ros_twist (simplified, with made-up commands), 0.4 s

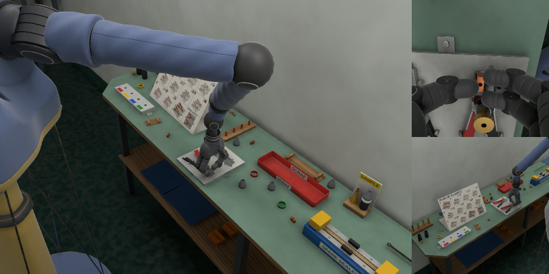R 369 -664 29, 1 0 -100, -76 65 0, 3, tips 0 -13 157, 15 12 159, -15 12 159. Base. Camera -801 -862 1163, 77 15 -63, 21 -98 2

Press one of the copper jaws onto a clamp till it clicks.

twist: {linear: {x: 0.000, y: 0.002, z: 0.027}, angular: {x: 0.00, y: 0.00, z: 0.00}}
gripper: {position: 0.000}
thumb: {thumb_x: 0.000, thumb_y: -0.048, thumb_z: 0.033}
index: {index_x: 0.000, index_y: 0.043, index_z: 0.022}
middle: {middle_x: 0.000, middle_y: 0.043, middle_z: 0.024}
cmd_vel: {linear: {x: 0.000, y: 0.000}, angular: {z: 0.000}}
